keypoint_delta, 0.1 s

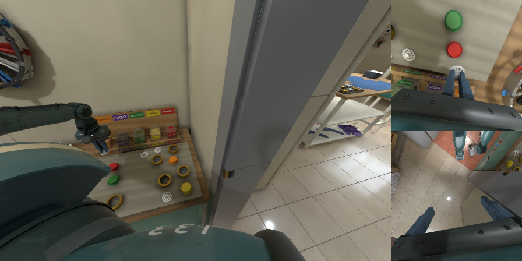R 354 101 86, 0 100 0, -88 0 48, 110. L -433 468 416, 0 100 -1, -97 -1 -24, 11. Base. Head 29 40. Camera 1392, 0 64 76, 100 0 0

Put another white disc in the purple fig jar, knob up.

R500500500 L513486558509500505487500499
